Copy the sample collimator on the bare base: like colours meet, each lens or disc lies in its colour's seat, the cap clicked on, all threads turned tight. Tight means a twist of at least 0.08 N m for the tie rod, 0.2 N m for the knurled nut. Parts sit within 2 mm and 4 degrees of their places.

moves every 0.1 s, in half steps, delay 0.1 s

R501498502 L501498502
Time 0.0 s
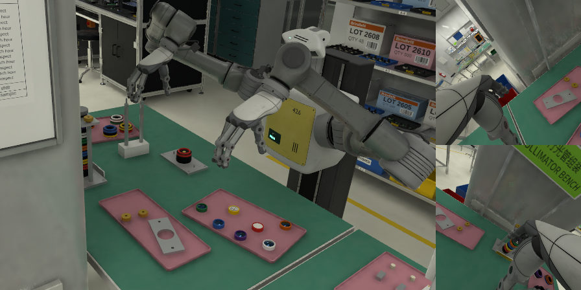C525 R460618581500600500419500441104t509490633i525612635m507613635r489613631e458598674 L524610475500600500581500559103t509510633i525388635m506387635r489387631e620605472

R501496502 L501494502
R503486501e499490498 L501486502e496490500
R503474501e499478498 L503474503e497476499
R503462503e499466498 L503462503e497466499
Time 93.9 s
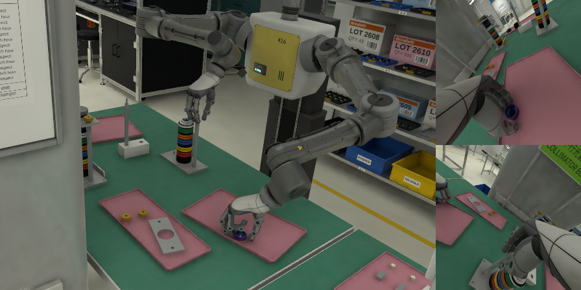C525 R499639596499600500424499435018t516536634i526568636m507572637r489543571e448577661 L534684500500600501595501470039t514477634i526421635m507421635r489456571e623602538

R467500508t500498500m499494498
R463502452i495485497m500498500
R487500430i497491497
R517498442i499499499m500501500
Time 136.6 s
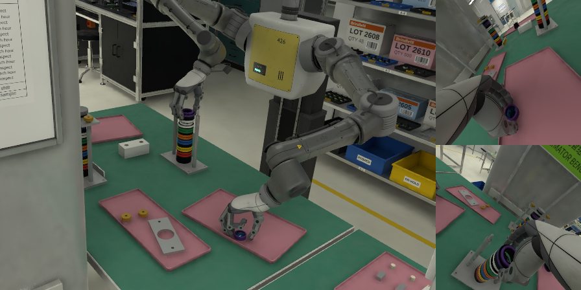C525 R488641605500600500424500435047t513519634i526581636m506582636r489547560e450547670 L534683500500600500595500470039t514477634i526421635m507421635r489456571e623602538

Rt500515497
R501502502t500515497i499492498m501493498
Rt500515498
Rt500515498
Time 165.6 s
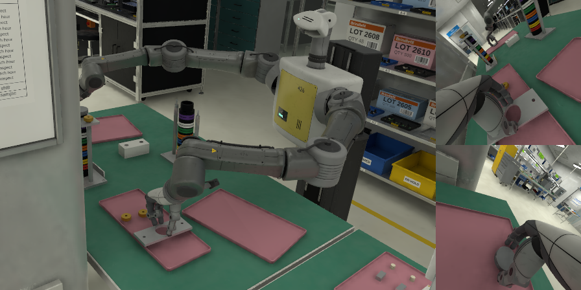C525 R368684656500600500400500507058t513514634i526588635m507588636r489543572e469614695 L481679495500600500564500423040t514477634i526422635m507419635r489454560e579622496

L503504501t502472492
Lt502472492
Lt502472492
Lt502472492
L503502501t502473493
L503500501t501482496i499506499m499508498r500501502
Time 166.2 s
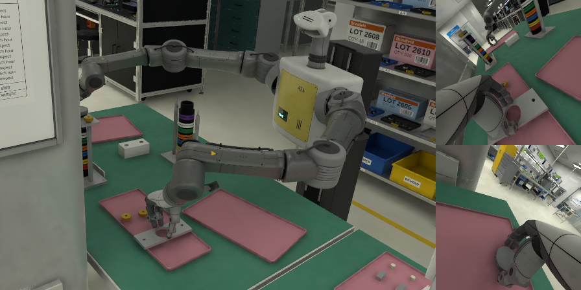C525 R368684656500600500400500507058t513514634i526588635m507588636r489543572e469614695 L481680495500600500564500423040t514477634i526422635m507419635r489454560e579623496

Lt499499499i500495500m500497499r500502506
Lt498512500i500487500m500490500r500503508
Lt498515500i500485500m500488500r500502507
Lt497516500i500486500m500491501r500500505
Lt499507500i500496500m500497500
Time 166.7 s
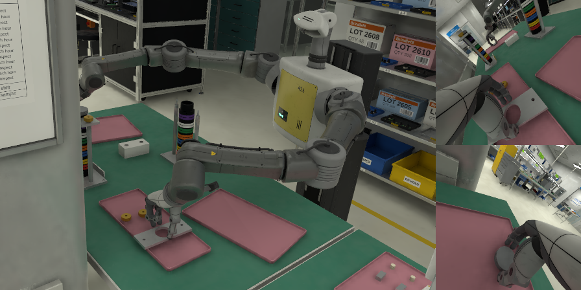C525 R368684656500600500400500507058t513514634i526588635m507588636r489543572e469614695 L481681495500600500564500423058t513486634i525411635m507411635r489457568e579623496

Lt500501500r500500502
Lt500498500i500502500
L503502501
L504508500
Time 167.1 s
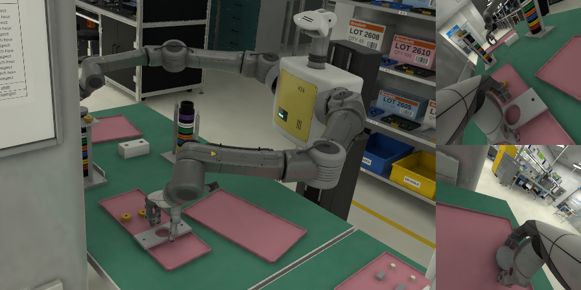C525 R368683656500600500400500507058t513514634i526588635m507588636r489543572e469614695 L481681495500600500564500423067t512491634i525407635m507408635r489457571e579623496

L504510500
L503508501
hold
hold
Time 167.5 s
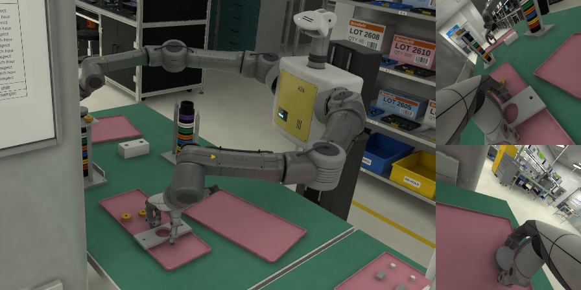C525 R368683656500600500400500507058t513514634i526588635m507588636r489543572e469614695 L482683495500600500564500423067t512491634i525407635m507408635r489457572e579624496

hold
L501500502t501496500i500504500m500503500
L501502502t501495500i500505500m500505500
L501502502t501495500i500505500
L503500501t501495500i500505500m500505500
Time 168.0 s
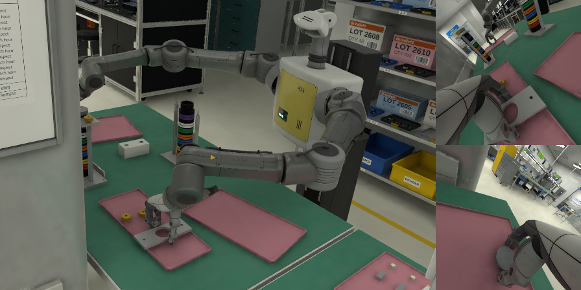C525 R368684656500600500400500507058t513514634i526588635m507588636r489543572e469614695 L481683495500600500564500423061t512488634i525411635m507410635r489457572e579624497

Lt500500501i500505500m500505500
Lt500501500i500505500m500505500
Lt500494500i500502500m500501500r500500499
Lt501485498i500503499m500502499r500500497
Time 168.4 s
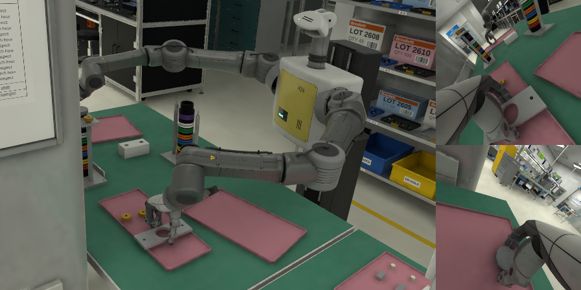C525 R368684656500600500400500507058t513514634i526588635m507588636r489543572e469614695 L481684495500600500564500423056t512488634i525416635m507416635r489457572e579624497

Lt502479497i499505499m500505498
L503496501t501482497i499507499m500507498r500500497
L502482506500494500500t501483497i499510499m500510498r500500497e494488500
L502466512500488500500t501483497r500500497e507476495
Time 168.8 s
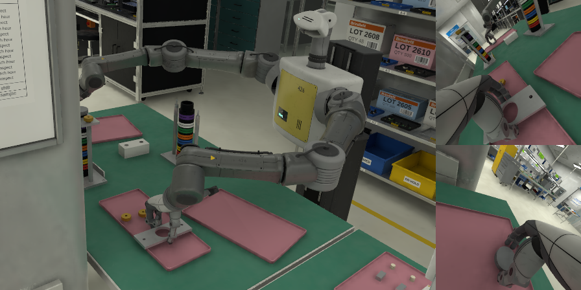C525 R368684656500600500400500507058t513514634i526588635m507588636r489543572e469614695 L481684495500600500564500423053t513483634i525414635m507414635r489457568e579624497

L504450533500478500500t501483498r500500497
L505442554500472500500t501482498r500499497
L506434574501468502500t501482498r500499497
L508434585501466502500t501482497r500499497
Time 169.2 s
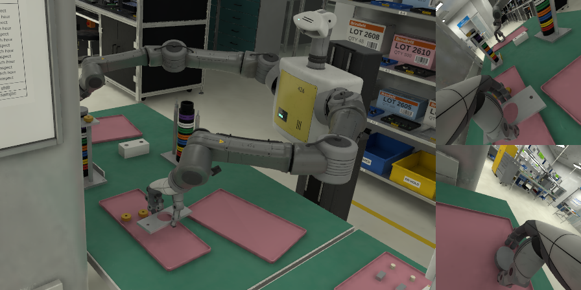C525 R368683656500600500400500507058t513514634i526588635m507588636r489543572e469614695 L482673503500600500576499435053t513484634i525415635m507415635r489456564e585618494

L506434592501466502500t501482497
L506434592502466499500t501482497r500499498
L506436592502466499500t501482497e502452506
L506434592502466499500t501482497r500498499e495456508
